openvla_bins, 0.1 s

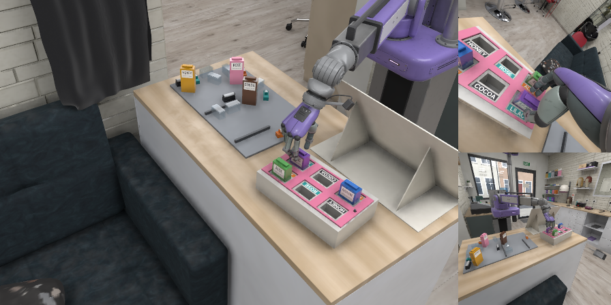R 198 -6 1335, 6 70 71, -74 50 -44, 39, tips 15 20 122, 24 74 123, 7 74 123, -8 30 77, -18 32 69. Base. Camera 1869, 1 -76 -65

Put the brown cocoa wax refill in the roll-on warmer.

125 112 129 128 127 125 113 128 128 128 128 128 128 128 128 128 128 128 128 128 128 128 128 128 128
